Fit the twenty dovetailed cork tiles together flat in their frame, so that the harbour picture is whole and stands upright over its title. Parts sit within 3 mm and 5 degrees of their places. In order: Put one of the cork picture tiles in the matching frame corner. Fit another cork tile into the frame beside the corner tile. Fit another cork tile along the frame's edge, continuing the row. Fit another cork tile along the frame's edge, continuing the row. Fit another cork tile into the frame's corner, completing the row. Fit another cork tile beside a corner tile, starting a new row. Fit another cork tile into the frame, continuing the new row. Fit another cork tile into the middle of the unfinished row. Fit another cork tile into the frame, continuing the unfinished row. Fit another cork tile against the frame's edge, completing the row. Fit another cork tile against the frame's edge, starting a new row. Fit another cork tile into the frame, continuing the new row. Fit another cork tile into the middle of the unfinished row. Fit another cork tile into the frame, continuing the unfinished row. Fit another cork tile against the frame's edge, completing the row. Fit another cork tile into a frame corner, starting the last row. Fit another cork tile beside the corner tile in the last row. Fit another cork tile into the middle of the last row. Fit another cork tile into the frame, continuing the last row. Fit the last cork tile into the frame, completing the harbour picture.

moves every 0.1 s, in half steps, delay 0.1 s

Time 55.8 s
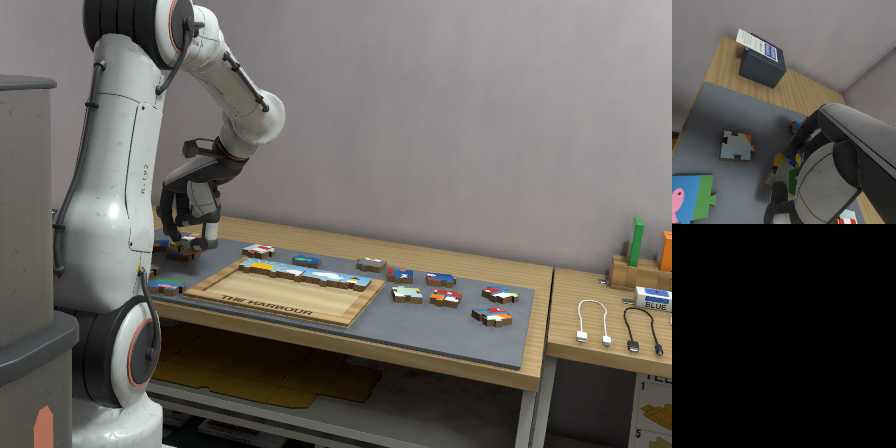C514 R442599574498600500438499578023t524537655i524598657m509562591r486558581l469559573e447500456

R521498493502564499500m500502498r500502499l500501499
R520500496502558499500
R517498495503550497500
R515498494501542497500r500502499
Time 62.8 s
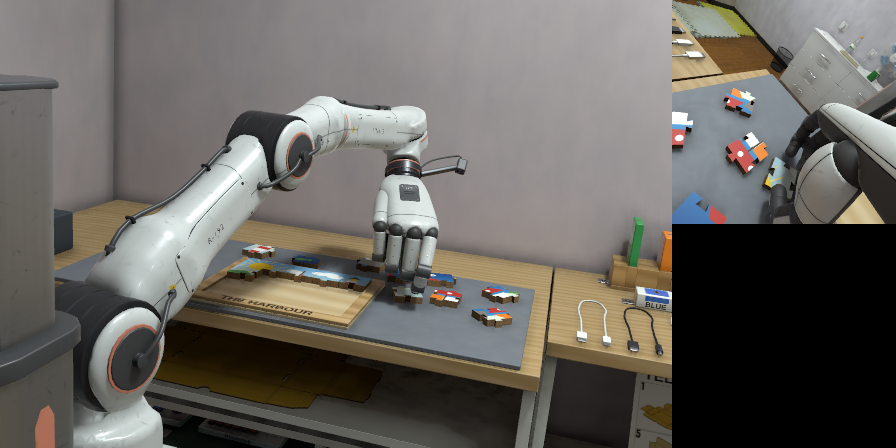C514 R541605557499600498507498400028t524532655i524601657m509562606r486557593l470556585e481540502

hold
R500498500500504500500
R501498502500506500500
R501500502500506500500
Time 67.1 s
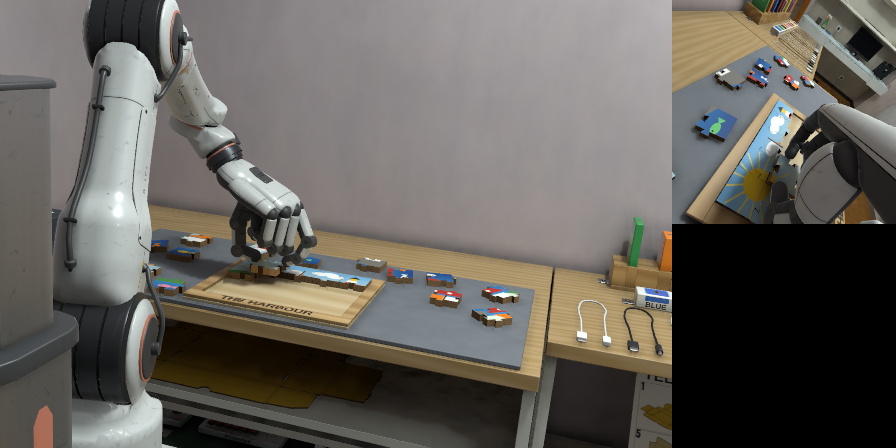C514 R479602566502600500596498472023t524536655i524598657m509564589r486560580l469559572e443505472

hold
hold
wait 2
R504498498
hold
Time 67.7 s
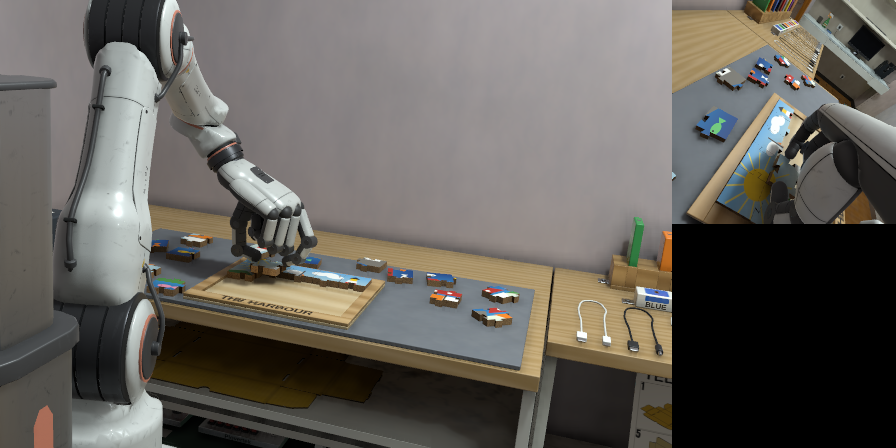C514 R479602566502600500596498472023t524536655i524598657m509564589r486560580l469559572e443505472

hold
hold
R501502497502500499500
R500506496
R501506493
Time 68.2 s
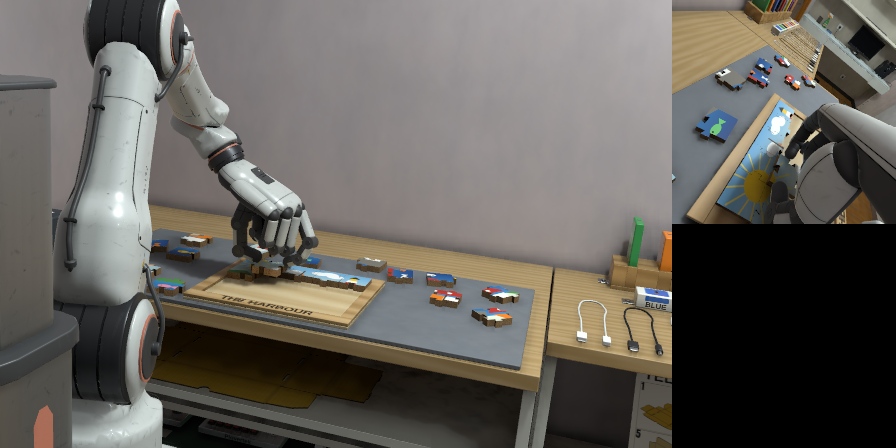C514 R479603566502600501596498472023t524536655i524598657m509564589r486560580l469559572e443505472

R502504495
R503504497
R501504497
hold
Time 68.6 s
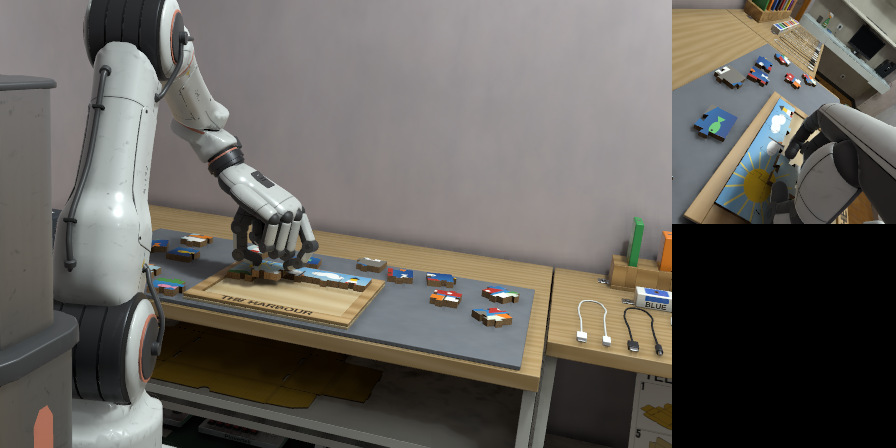C514 R479604566502600501596498472023t524536655i524598657m509564589r486560580l469559572e443505472

hold
hold
R502504499
R502508499t501511496i502489496r500501499
R501506497498500501500t500504499i500496499r500501500
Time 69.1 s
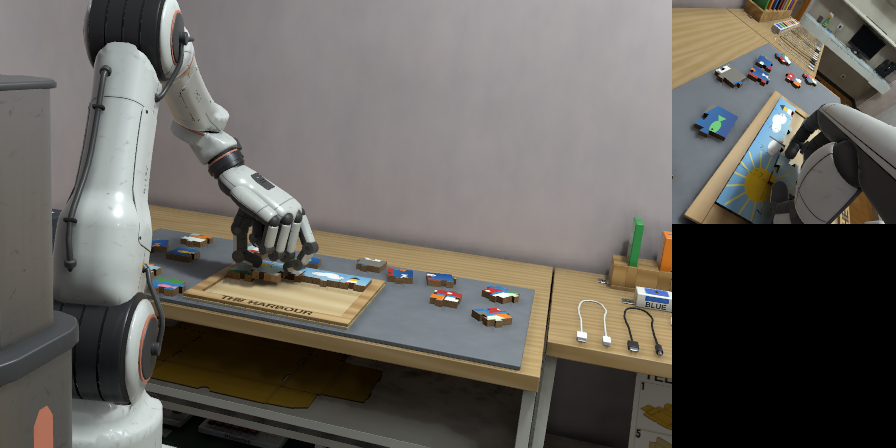C514 R479606566502600501596498472023t524536655i524598657m509564589r486560580l469559572e443505473

Rt500499500i500501500r500499500
Rt500498500r500499500
Rt500497500i500503500
Rt500497500m500499504r500499503l500499502
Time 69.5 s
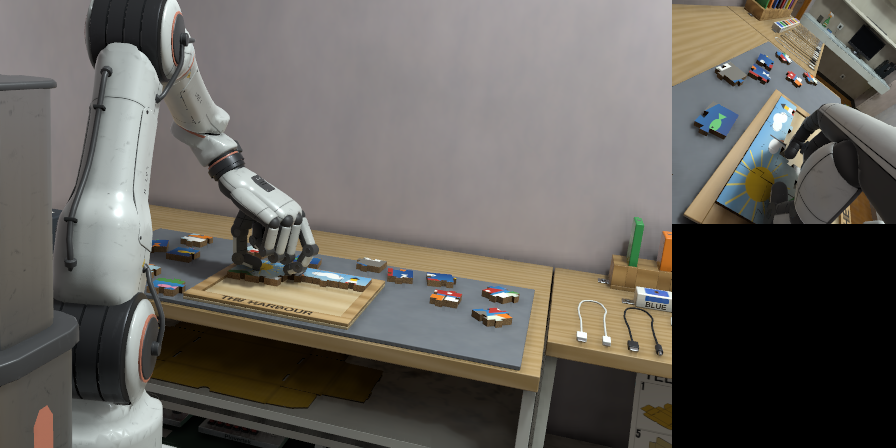C514 R479606566502600500596498472025t524535655i524599657m509564589r486560580l469559572e443505473

Rm500499508r500498508l501496504
Rm500499508l500499506
R499496498m500500509l501499504
R499486498m500500508r500500503
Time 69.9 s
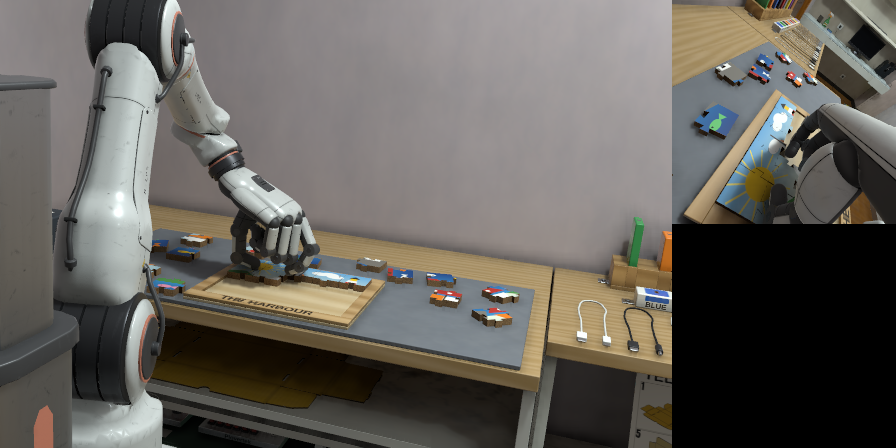C514 R479606565502600500596498472028t524533655i523601657m509562599r486558587l469557578e443505473

R500474500500498500500t499500500r500500503l501498506
R498474505500490500500m500500503
R492484512500478500500r499500503
R481490523500462500500r499500503l500500502
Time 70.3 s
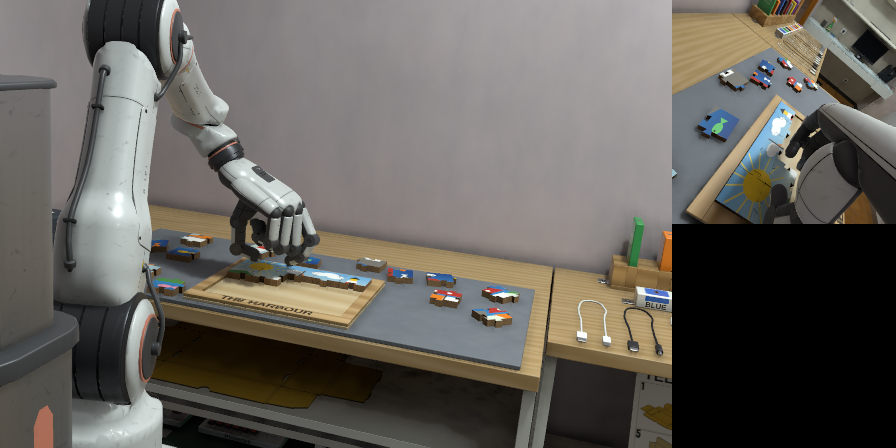C514 R479602567502600500598498480028t523533655i523601657m509562605r486557591l470555584e443505471

R473492533502444499500r500500503
R468494542502432499500m500500501
R465496547502424499500
R464498550502422499500
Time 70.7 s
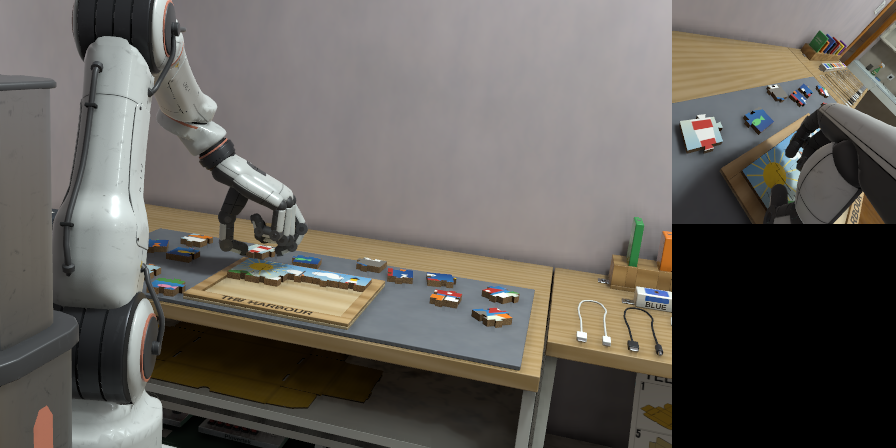C514 R472601576502600500596498528028t523533655i523601657m509562606r486557594l469555585e442502464

R464498550503422501500
R464498550503422501500
R464496550503422501500
R469496541503432503500
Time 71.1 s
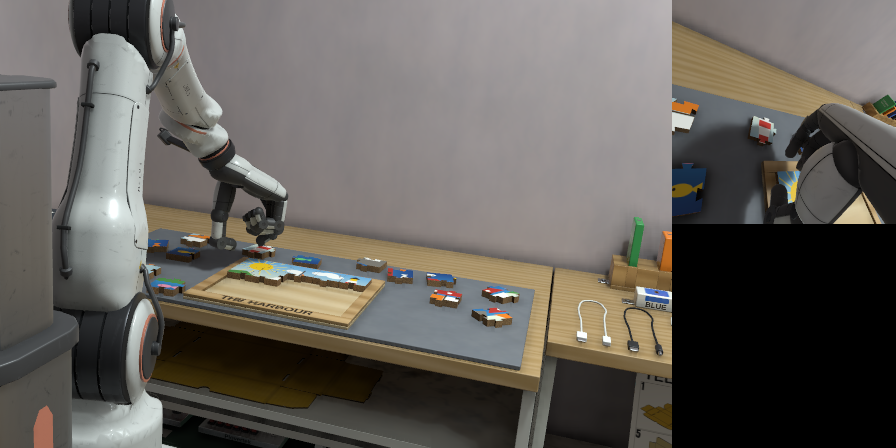C514 R464601587502600500565499576028t523533655i524601657m509562606r486557594l469555585e443501461

R475496534503442503500
R477498533503448503500
R478498531503452503500
R481498527503456503500
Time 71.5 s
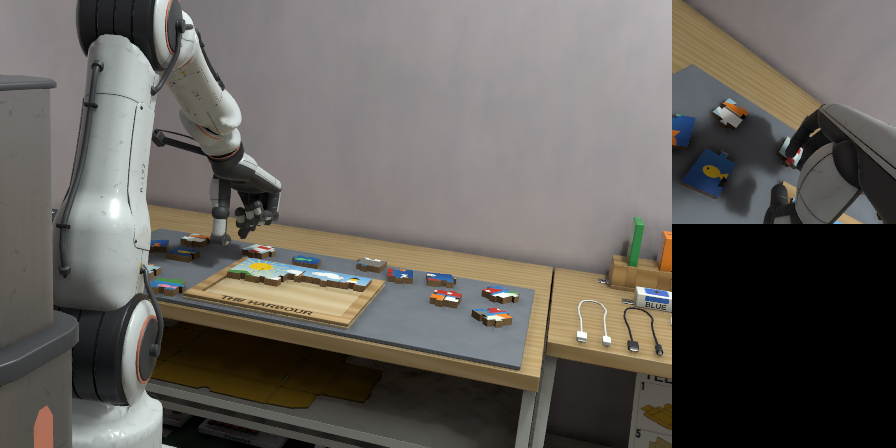C514 R458601595501600500529499596028t523533655i524601657m509562606r486557594l469555585e445502464

R481496527503456503500
R481498527502456504500
R482496529501456502500
R482496529503456501500
